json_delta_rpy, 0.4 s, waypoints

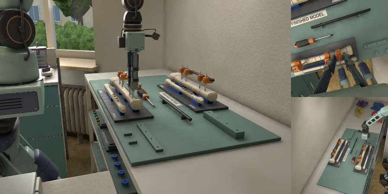R 406 52 125, -1 1 -100, -4 -100 -1, 29. Base. Camera 131 -843 357, 32 90 -29, 94 -34 0

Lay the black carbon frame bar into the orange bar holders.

{"arm": {"position": {"x": 0.0, "y": 0.0, "z": 16.0}}, "base": {"forward": -0.1, "left": 0.1, "turn_left": 0.0}}
